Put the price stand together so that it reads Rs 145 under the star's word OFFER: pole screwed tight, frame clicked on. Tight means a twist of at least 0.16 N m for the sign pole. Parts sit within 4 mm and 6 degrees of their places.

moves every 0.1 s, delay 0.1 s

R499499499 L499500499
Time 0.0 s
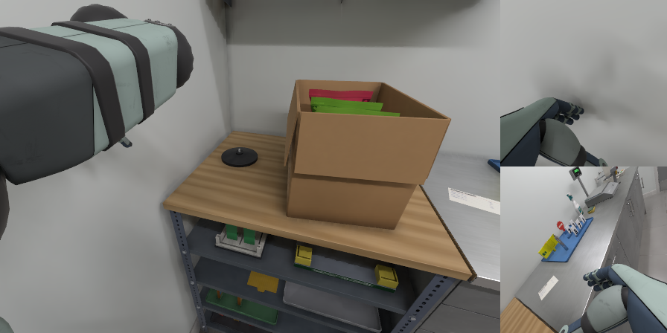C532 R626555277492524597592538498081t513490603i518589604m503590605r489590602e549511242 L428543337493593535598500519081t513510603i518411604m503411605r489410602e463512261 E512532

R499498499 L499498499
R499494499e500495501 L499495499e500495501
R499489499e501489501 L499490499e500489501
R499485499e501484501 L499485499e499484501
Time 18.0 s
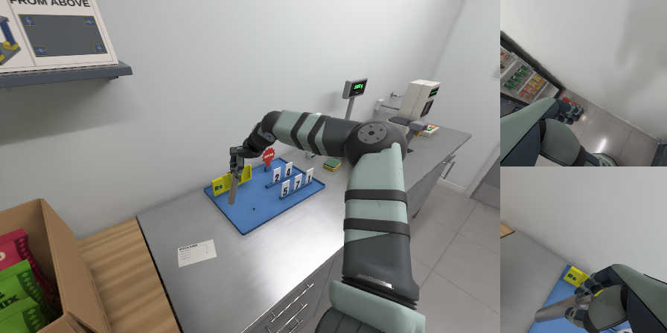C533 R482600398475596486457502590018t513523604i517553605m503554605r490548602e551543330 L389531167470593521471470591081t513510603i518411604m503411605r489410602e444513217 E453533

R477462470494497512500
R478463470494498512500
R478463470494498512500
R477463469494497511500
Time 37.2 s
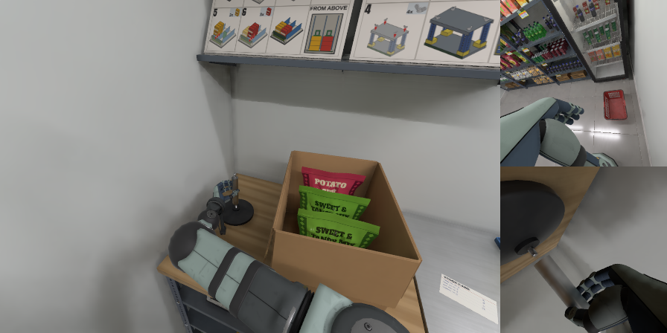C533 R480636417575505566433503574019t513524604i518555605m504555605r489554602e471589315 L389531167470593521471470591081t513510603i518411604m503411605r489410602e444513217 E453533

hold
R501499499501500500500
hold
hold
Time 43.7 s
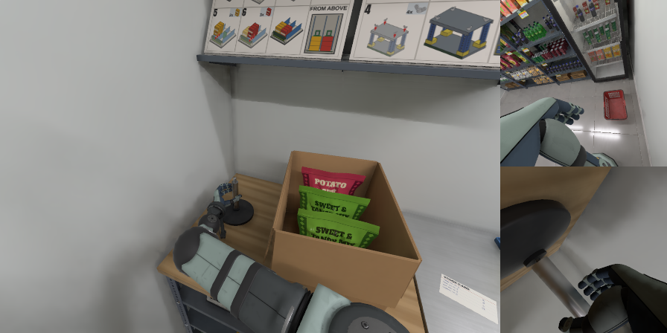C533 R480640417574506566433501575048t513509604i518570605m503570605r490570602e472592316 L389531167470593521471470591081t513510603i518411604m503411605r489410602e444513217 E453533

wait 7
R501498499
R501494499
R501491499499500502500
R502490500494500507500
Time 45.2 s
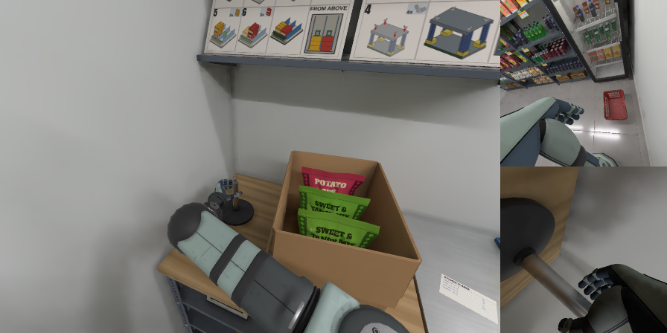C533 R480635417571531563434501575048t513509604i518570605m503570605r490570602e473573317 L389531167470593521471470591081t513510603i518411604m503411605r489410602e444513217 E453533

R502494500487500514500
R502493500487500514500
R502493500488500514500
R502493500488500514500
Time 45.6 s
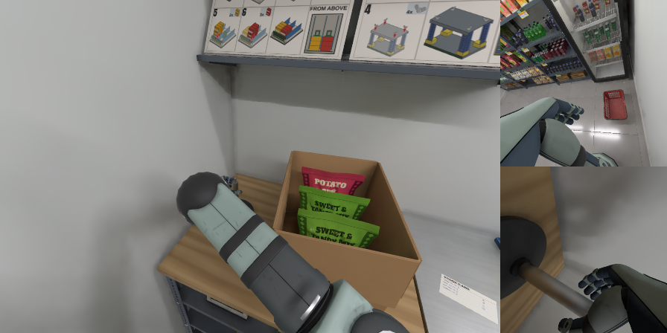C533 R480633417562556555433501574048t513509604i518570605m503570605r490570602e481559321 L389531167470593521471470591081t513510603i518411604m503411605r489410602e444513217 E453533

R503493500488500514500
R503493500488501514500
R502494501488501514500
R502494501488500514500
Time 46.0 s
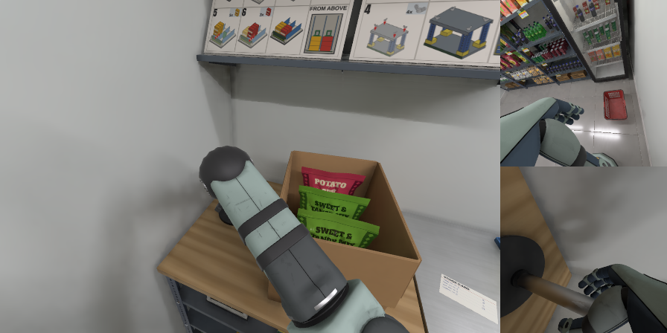C533 R480632417548576543434500575048t513509604i518570605m503570605r490570602e491551325 L389531167470593521471470591081t513510603i518411604m503411605r489410602e444513217 E453533

R502494501488500514500
R502494500488500515500
R502493500488500515500
R503494500487500514500
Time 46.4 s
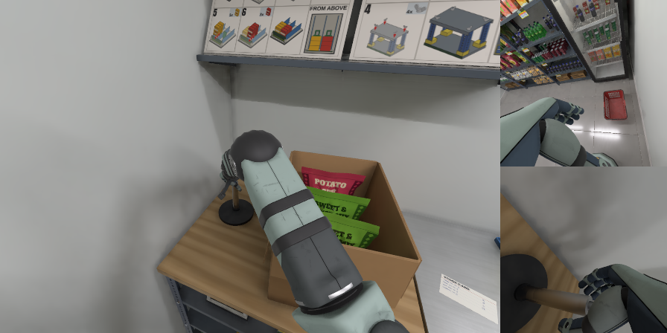C533 R480630417530591527433500575048t513509604i518570605m503570605r490570602e503547330 L389531167470593521471470591081t513510603i518411604m503411605r489410602e444513217 E453533

R502494501488500514500
R502494501488500514500
R502493501488500514500
R503492501488500514500
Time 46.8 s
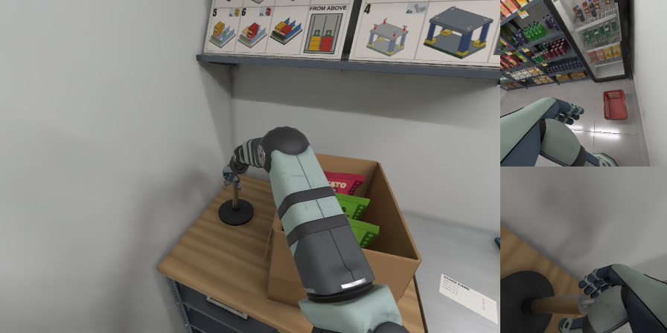C533 R481627418511599510433500575048t513509604i518570605m503570605r490570602e515549335 L389531167470593521471470591081t513510603i518411604m503411605r489410602e444513217 E453533

R502493500490500512500
R502496499494500506500
R501498498498500502500
hold
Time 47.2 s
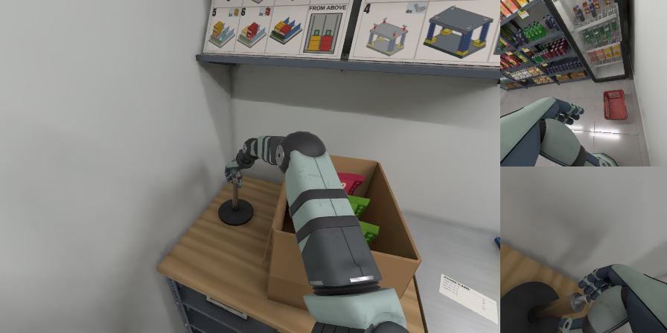C533 R481626418500600500433500574048t513509604i518570605m503570605r490570602e521552337 L389531167470593521471470591081t513510603i518411604m503411605r489410602e443513217 E453533

hold
hold
R500502498t500501500i499499500m500499500r500499500
R501504498501501499500t500505500i499496500m500496500r500496500
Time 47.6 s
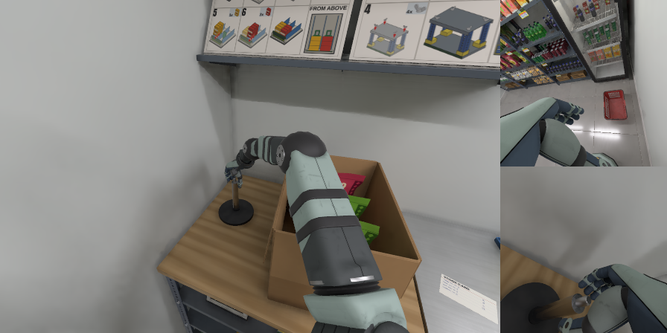C533 R481626418500600500433500575048t513509604i518570605m503570605r490570602e521552338 L389531167470593521471470591081t513510603i518411604m503411605r489410602e444513217 E453533

R501504497t500508500i500492500m500493500r500492500
R503503496m500493500
R509503495i500495500r500495500
R514504497t500504500i500495500m500495500r500496500
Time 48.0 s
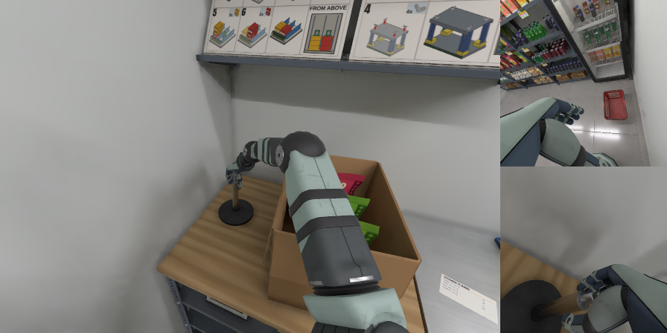C533 R483628417500600500434500575034t513516604i518562605m503562605r490562602e522551337 L389531167470593521471470591081t513510603i518411604m503411605r489410602e444513217 E453533

R511502507i500499500
R507502515i500496499m501500500r500496500
R503500512t501509498i499492498m500499499
Rt502520494i499487497m500494498r499500500
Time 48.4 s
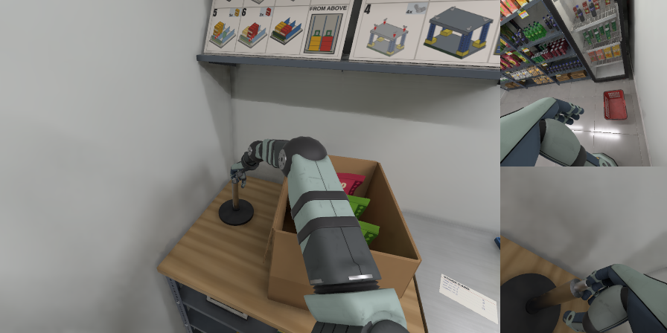C533 R485629421500600500434500575027t513521604i518560605m504560605r490558602e522556339 L389531167470593521471470591081t513510603i518411604m503411605r489410602e443513217 E453533

Rt500499500i500501500m500499500
Rt499496501i500503501r500501500
Rt499489503
Ri500501501
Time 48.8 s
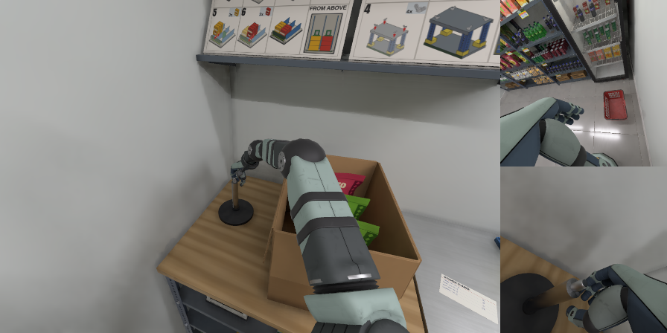C533 R485629421500600500434500575023t513523604i517558605m504558605r490559602e523556340 L389531167470593521471470591081t513510603i518411604m503411605r489410602e444513217 E453533

Rt500497501
R500499498
hold
hold
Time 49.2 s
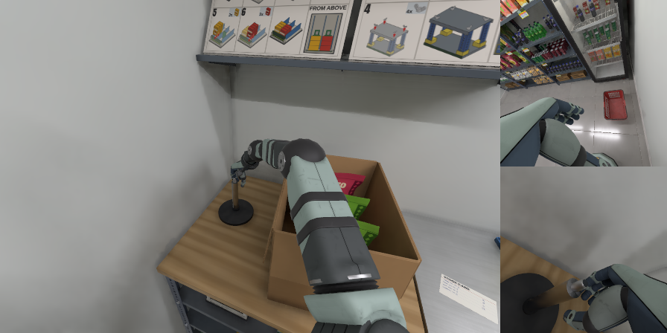C533 R485629421500600500434500575026t513520605i517559605m504558605r490559602e522556339 L389531167470593521471470591081t513510603i518411604m503411605r489410602e444513217 E453533

hold
R491499498500499501500
R481499498
R477499490
R476499481
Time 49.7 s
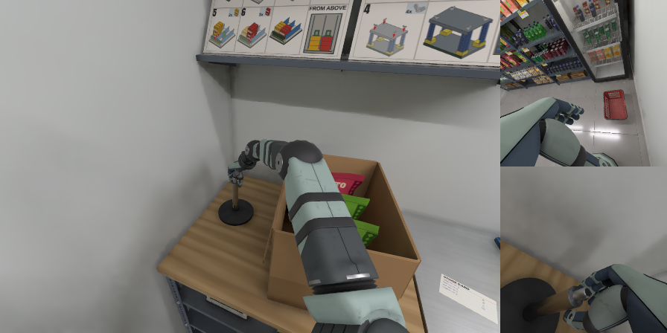C533 R480629421500600500433500575029t509517605i517558605m504558605r490559602e519557339 L389531167470593521471470591081t513510603i518411604m503411605r489410602e443513217 E453533

R481498475t507506500
R491497475t507509499
R508499483t502503500
R521499494t499500500
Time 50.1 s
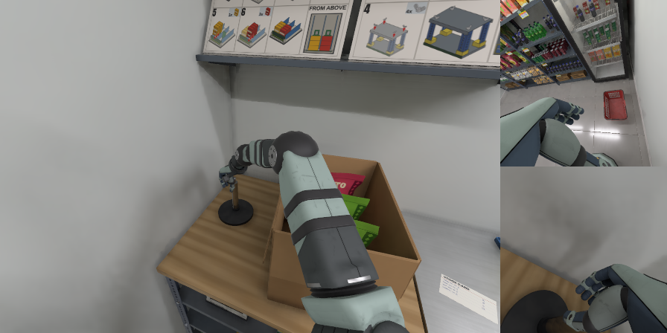C533 R475629413500600500433499574026t513520605i517558605m504559605r490559602e518550336 L389531167471593521471470591081t513510603i518411604m503411605r489410602e444513217 E453533

R526500506t499499500
R528501517
R522502522r499492499
R511501521m499492499r500497499
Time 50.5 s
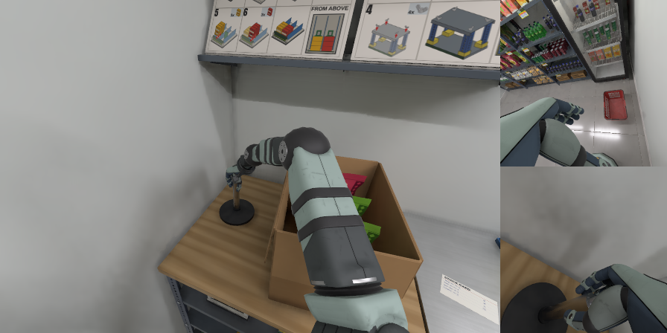C533 R484629416499600501432499574031t513520605i518563606m504563606r490560602e524552338 L389531167471593521471470591081t513510603i518411604m503411605r489410602e445513217 E453533

R496500514i499495499m499497500
R482499504m500499500r500501500
R476499491
R475498480m500501500
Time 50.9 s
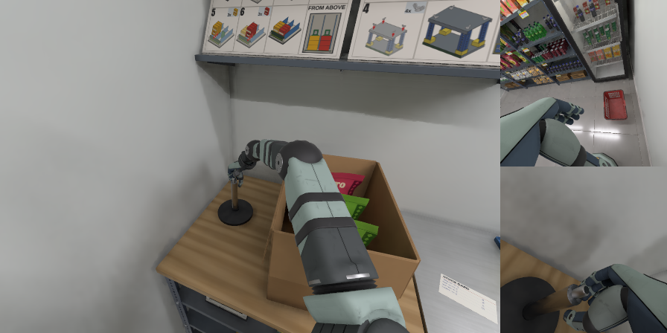C533 R480630421500600500433500575028t510518604i517558605m503558605r490559602e519557339 L389530167470593521471470591081t513510603i518411604m503411605r489410602e443513216 E453533

R481498474t506504500
R492497476t508509500
R509499483t502504500
R520500494t500501500
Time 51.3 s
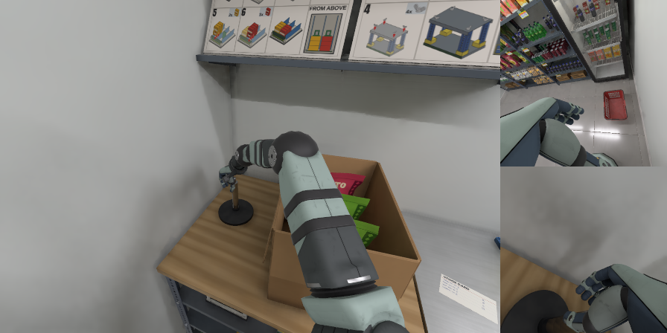C533 R476629412500600500433500574026t513520605i517558605m503559605r489559602e519549336 L389531167471593521471470591081t513510603i518411604m503411605r489410602e444513217 E453533

R526500506
R528501517
R522502522r500492499
R511501521i500499500m500492498
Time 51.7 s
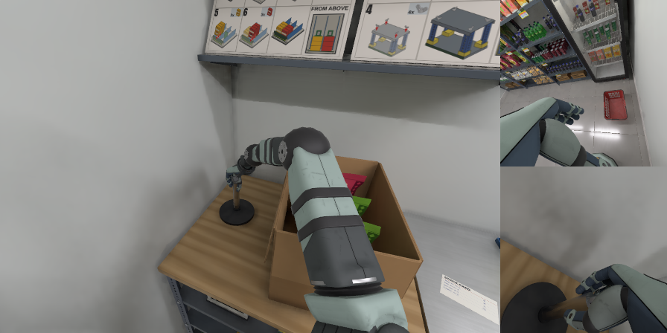C533 R484629416499600501432499574030t513520605i518562606m503563606r489560602e524552338 L389531167471593521471470591081t513510603i518411604m503411605r489410602e445513217 E453533

R497501514i499495499m500497499r500499500
R483499504i500498500m500499500r500501500
R475499491
R475498480
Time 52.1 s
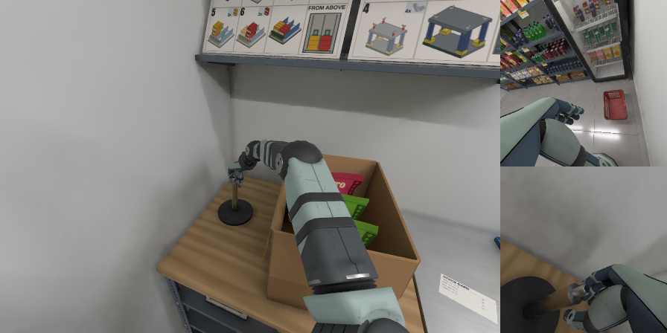C533 R480630421500600500433500575028t510518605i517558605m503558605r490559602e519557339 L389530167470593521471470591081t513510603i518411604m503411605r489410602e443513216 E453533

R481497474
R491497475t508509500
R508499484t502503500
R521500494
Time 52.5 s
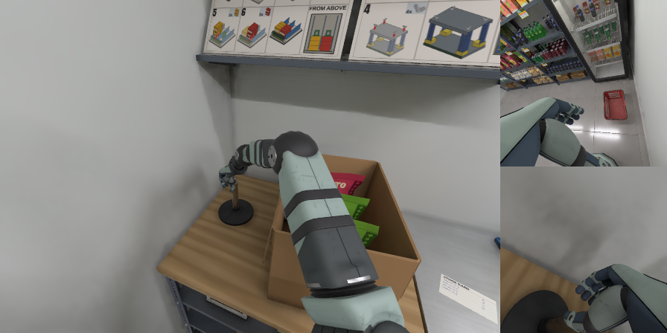C533 R476629412500600500433500574026t513520605i518558605m503558605r490559602e519549336 L389531167471593521471470591081t513510603i518411604m503411605r489410602e444513217 E453533

R526500506
R528501517
R522502522r500492499
R511502521i500499500
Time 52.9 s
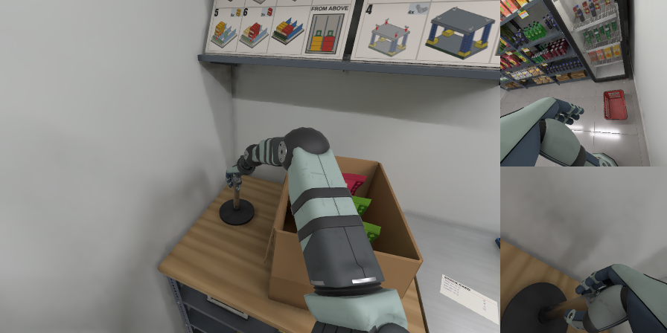C533 R484629416499600501432499574030t513521605i519562606m504563606r490560602e524552338 L389531167471593521471470591081t513510603i518411604m503411605r489410602e445513217 E453533

R497501514i499495499r500499500
R483499504r500501500
R476498491
R475498480i500501500
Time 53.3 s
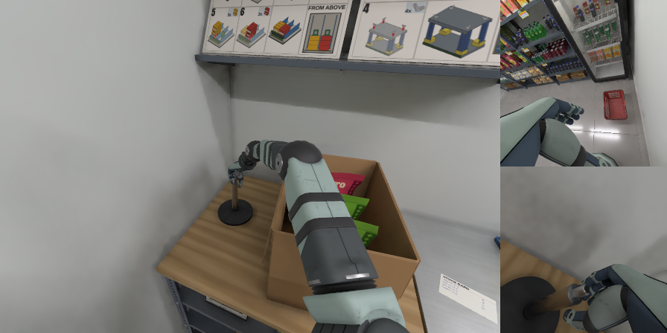C533 R480630421500600500433500575027t510518605i518558605m503558605r490559602e519557339 L389530167470593521471470591081t513510603i518411604m503411605r489410602e443513216 E453533

R480498474
R491497475t508508499
R509499484t502503499
R521499494
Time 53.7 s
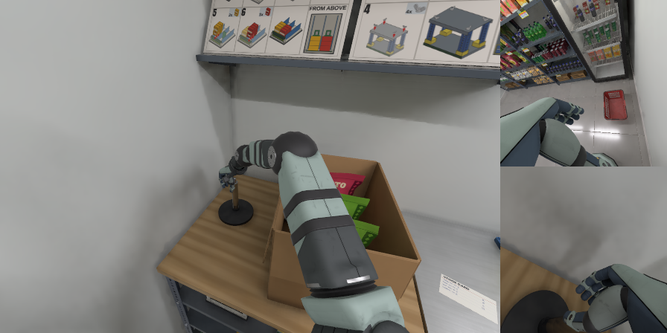C533 R476630412500600500433500574026t513520604i518559605m503558605r490559602e519549336 L389531167471593521471470591081t513510603i518411604m503411605r489410602e444513217 E453533

R526500506t499499500
R527501517
R522502522r499492499
R511501521i500499500m499493498
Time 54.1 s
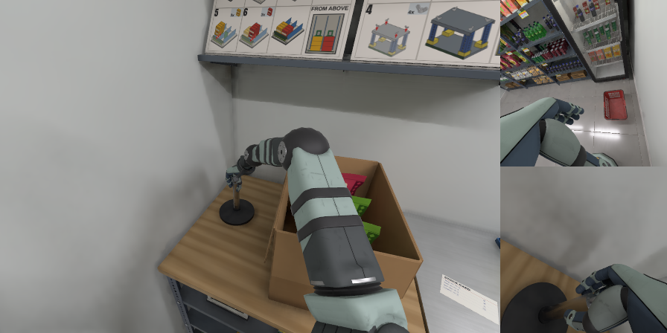C533 R484629416499600501433499574030t513520604i518562606m504563606r490560602e524553338 L389531167471593521471470591081t513510603i518411604m503411605r489410602e445513217 E453533

R497501514i499495499r500499500
R483499504i500498500r500501500
R475499491
R475498480
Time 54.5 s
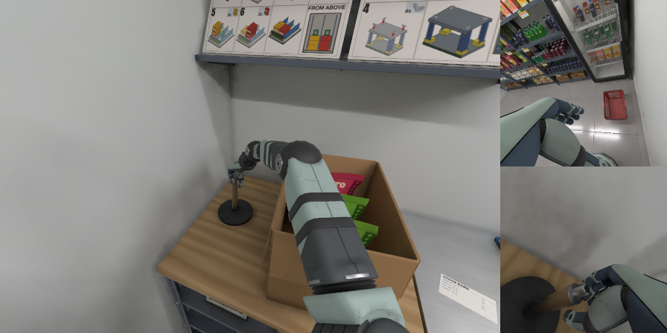C533 R480630421500600500433500575028t510518604i518559605m503558605r489559602e519557339 L389530167470593521471470591081t513510603i518411604m503411605r489410602e443513216 E453533

R481498474t506505500
R491497476t508509500m500500501
R509499484t502503500
R521499494
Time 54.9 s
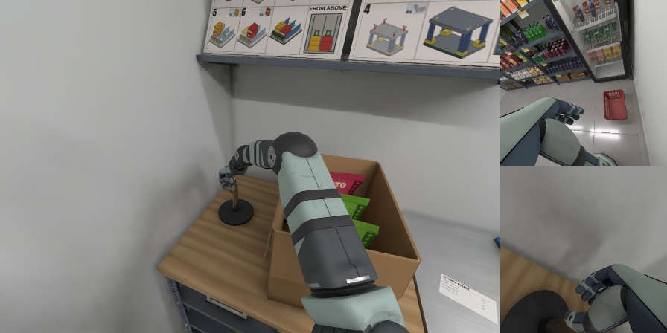C533 R475630413500600500433500574026t513520604i518558605m503558605r489559602e518550336 L389531167471593521471470591081t513510603i518411604m503411605r489410602e444513217 E453533

R526500506
R527501517
R522502522m500498499r500492499
R513501521m500493498r500497499
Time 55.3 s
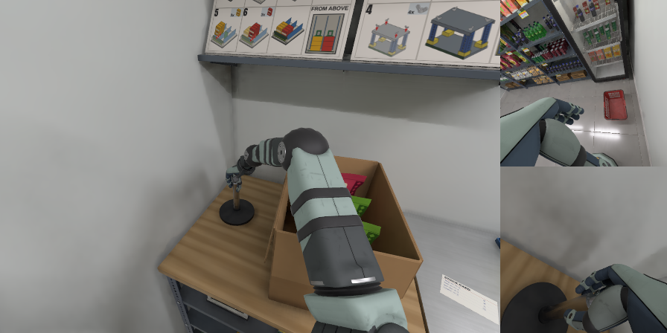C533 R483629415499600501433499574029t513521604i518559606m504565607r489561602e523551337 L389531167471593521471470591081t513510603i518411604m503411605r489410602e445513217 E453533

R507500513i499495499r500499500
Rr500501500
hold
Ri500501500
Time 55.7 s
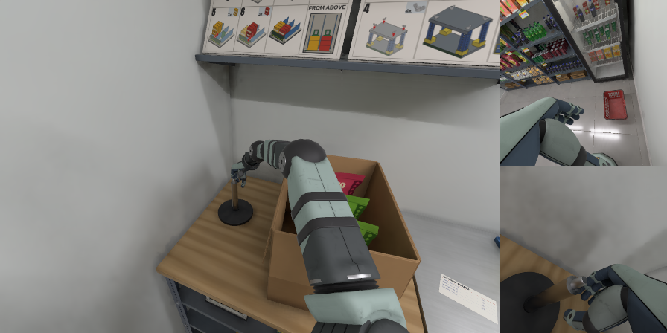C533 R485630421499600500433500574025t513520604i518558605m504558605r489559602e522557339 L389530167470593521471470591081t513510603i518411604m503411605r489410602e443513216 E453533

hold
hold
R491500500
R480500499
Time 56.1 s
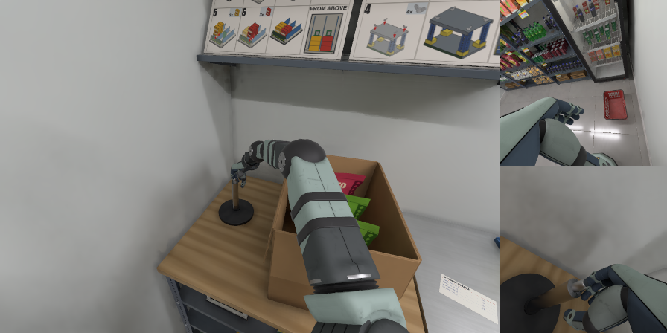C533 R485630421500600500433500575026t513520604i518559605m504558605r489559602e522557340 L389531167470593521471470591081t513510603i518411604m503411605r489410602e444513217 E453533

R475499491m500501500
R475498482t501501500
R480498475500500500500t507505500
R490497475t509510500
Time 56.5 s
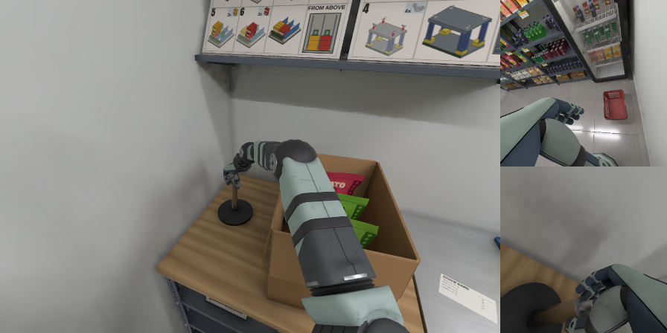C533 R475630417500600500433500574033t509514605i518559605m504559605r489559602e516553337 L389530167470593521471470591081t513510603i518411604m503411605r489410602e442513216 E453533

R508499483t503504500
R520499494t500501500
R526499506
R528500517
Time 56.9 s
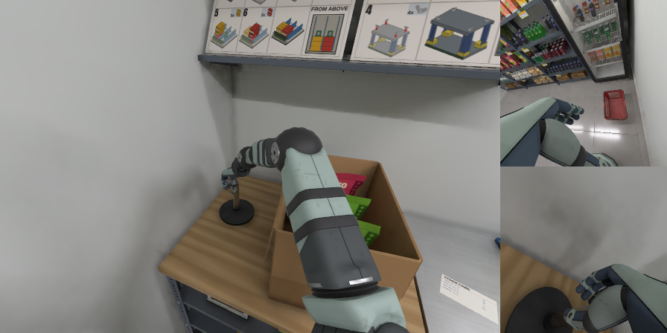C533 R479630412500600500433500574026t514521605i518559605m504559605r490564603e521549336 L389531167471593521471470591081t513510603i518411604m503411605r489410602e444513217 E453533

R521501522r500493499
R510502521m499493499r500497500
R495501513i499495500r500499500
R482499504m500499500r500501500
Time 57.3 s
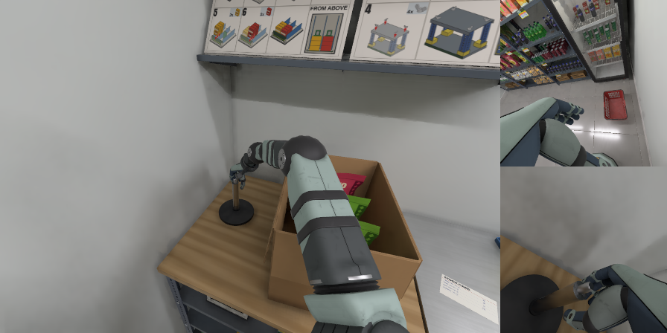C533 R484630421500600500434500575026t513520605i518560605m503559605r489558602e521558340 L389531167470593521471470591081t513510603i518411604m503411605r489410602e443513217 E453533

R476498491i500499500
R475498480
R480498474
R490497475t509509500
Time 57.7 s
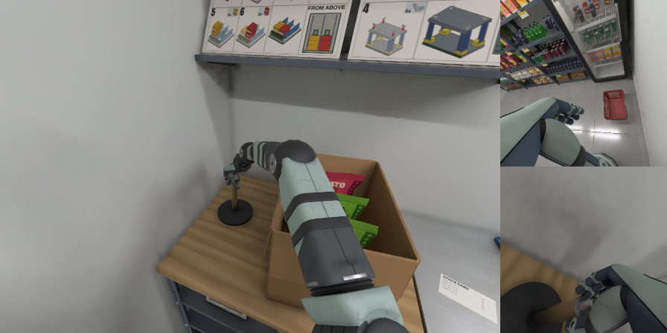C533 R475631417500600500433500575031t509514605i518558605m503558605r489559602e516553337 L389530167470593521471470591081t513510603i518411604m503411605r489410602e443513216 E453533

R508499484t503504500
R520499494t500501500
R526499506
R527500517r500497500
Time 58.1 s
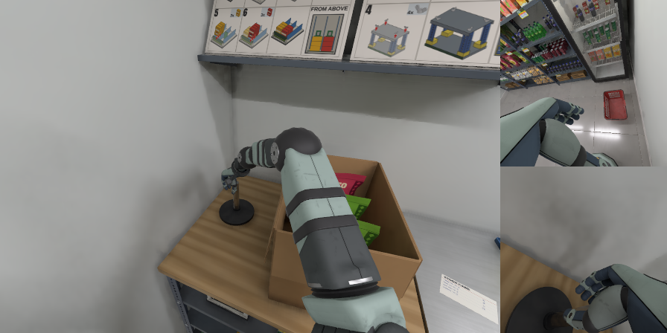C533 R479630412500600500433500574025t513521605i518558605m503558605r490564603e521549336 L389531167471593521471470591081t513510603i518411604m503411605r489410602e444513217 E453533

R521501522r500493499
R511502521
R496501513r500499500
R482499504r500501500
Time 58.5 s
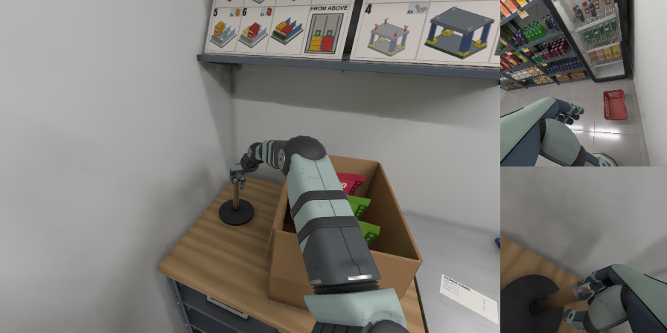C533 R484631421500600500434500575026t513520605i518559605m504559605r490558602e521558340 L389531167470593521471470591081t513510603i518411604m503411605r489410602e444513217 E453533

R475498491
R475498481
R481498474t507504500
R490497475t510510500
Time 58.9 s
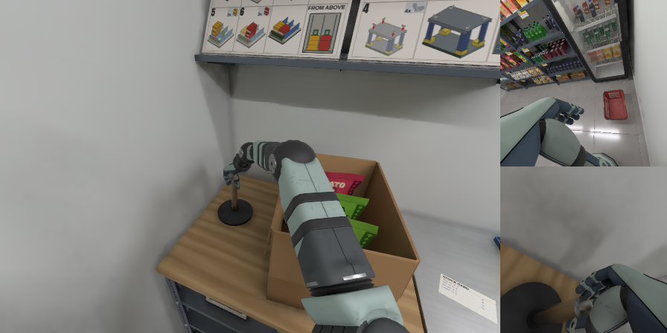C533 R475631417500600500433500575032t508514605i518558605m503559605r490559602e516553337 L389530167470593521471470591081t513510603i518411604m503411605r489410602e443513216 E453533

R508499483t504505499
R520499494t500501500
R526499507
R528500517
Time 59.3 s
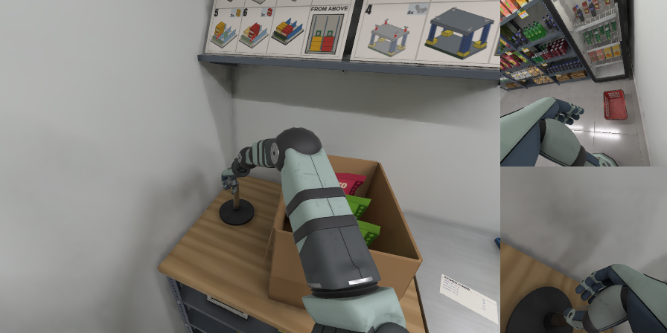C533 R479630412500600500433500574025t513521604i518558605m504559605r490564603e521549336 L389531167471593521471470591081t513510603i518411604m503411605r489410602e444513217 E453533

R521501522r499493499
R511502521r500497500
R496501513r500499500
R482499503r500501500
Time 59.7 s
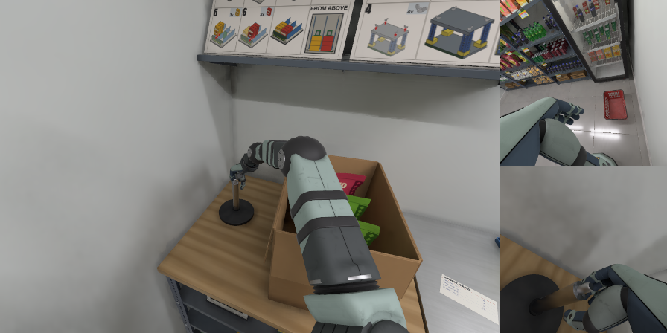C533 R485631421500600500434500575026t513520605i518559605m504559605r489558602e521558340 L389531167470593521471470591081t513510603i518411604m503411605r489410602e444513217 E453533

R475498491
R475498481
R480498474t507504500
R490497475t510510500
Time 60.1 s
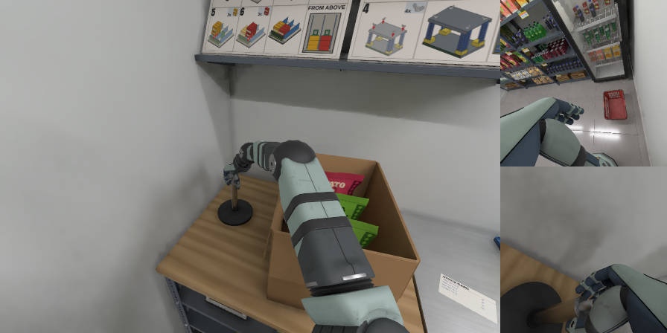C533 R475631417500600500433500575032t508514605i518558605m503559605r489559602e515553337 L389530167470593521471470591081t513510603i518411604m503411605r489410602e443513216 E453533

R508499484t503504499
R520499494t500501500
R527500506
R527501516
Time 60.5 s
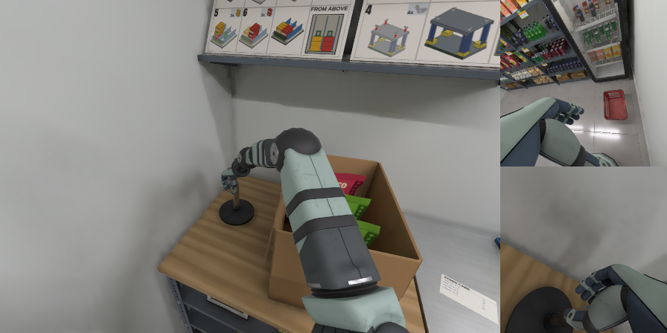C533 R479630412500600500433500574026t513521604i518558605m504559605r490564603e521549336 L389531167471593521471470591081t513510603i518411604m503411605r489410602e444513217 E453533

R521501522r500493499
R512501521r500497500
R506500513r500499500
hold
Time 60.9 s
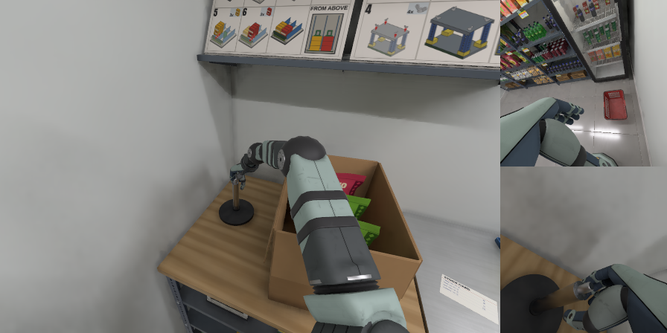C533 R485631421500600500433500575026t513520605i518559605m504559605r489558602e522557340 L389531167470593521471470591081t513510603i518411604m503411605r489410602e444513217 E453533

Rr500501500
hold
hold
hold
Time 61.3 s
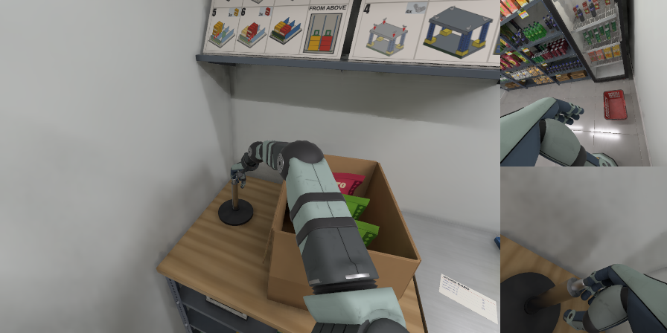C533 R485631421500600500434500575026t513520605i518558605m504559605r489559602e522557340 L389531167470593521471470591081t513510603i518411604m503411605r489410602e444513217 E453533

R491499499
R482499498
R477499490
R476498481
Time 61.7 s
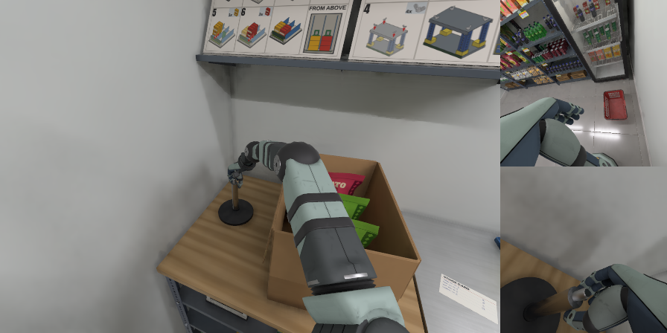C533 R480631421500600500434500575029t509517605i518558605m503559605r489559602e518558339 L389530167470593521471470591081t513510603i518411604m503411605r489410602e443513217 E453533

R480498475t507505500
R490497475t509509499
R508499483t503504499
R520499494t500501500
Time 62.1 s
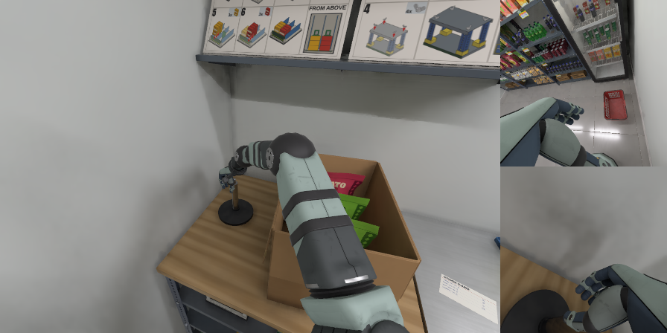C533 R475631412500600500433500575025t513521604i518558605m503559605r489559602e518549336 L389531167471593521471470591081t513510603i518411604m503411605r489410602e444513217 E453533

R526499507t499499500
R527500515r500496499
R516499511r500493499
R502498502m499493498
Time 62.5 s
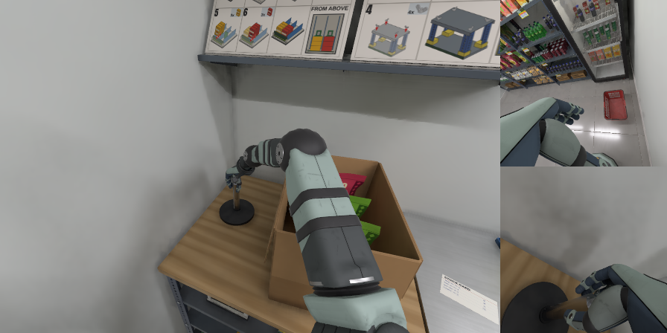C533 R483630415499600500433499574030t513520604i519561606m504565607r490560602e523551337 L389531167471593521471470591081t513510603i518411604m503411605r489410602e444513217 E453533

R498497498m499493498r500499500
Ri499496499m500493498r500501500
Ri499496499
Ri499495499m501493498
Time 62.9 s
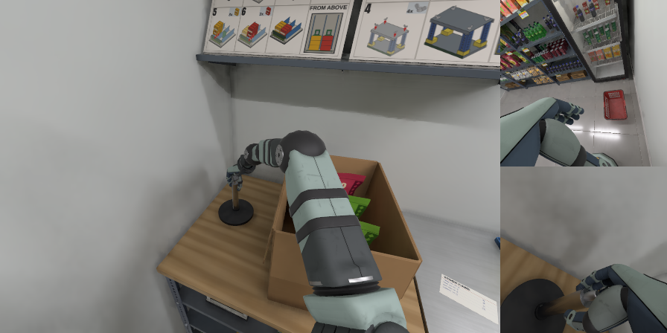C533 R482630415500600500433500575029t513520604i518561606m503561606r490559602e521551337 L389531167470593521471470591081t513510603i518411604m503411605r489410602e444513216 E453533

R502498498i499498499m501496498r500498500
R504498499t500504500m500498499r500495500
R505498500i500499500m500499500
Ri500500501m500499500r500495500
